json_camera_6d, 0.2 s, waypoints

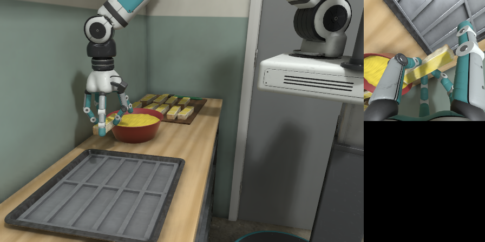R -218 -3 779, -2 94 35, -98 -8 18, 32, tips 0 -23 146, 97 -32 141, 14 20 146, -15 20 146, -96 -32 141. Base. Camera 1205, 2 -94 -34
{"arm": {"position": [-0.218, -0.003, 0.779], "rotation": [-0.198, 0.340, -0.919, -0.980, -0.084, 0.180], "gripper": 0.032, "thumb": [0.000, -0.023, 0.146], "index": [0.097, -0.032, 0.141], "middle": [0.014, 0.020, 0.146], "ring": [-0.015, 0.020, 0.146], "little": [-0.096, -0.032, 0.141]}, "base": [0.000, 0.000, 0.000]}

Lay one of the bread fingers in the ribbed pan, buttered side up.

{"arm": {"position": [-0.244, 0.013, 0.735], "rotation": [-0.189, 0.336, -0.923, -0.982, -0.084, 0.170], "gripper": 0.018, "thumb": [0.000, -0.020, 0.145], "index": [0.097, -0.032, 0.141], "middle": [0.013, 0.018, 0.145], "ring": [-0.013, 0.016, 0.145], "little": [-0.097, -0.032, 0.141]}, "base": [0.000, 0.000, 0.000]}
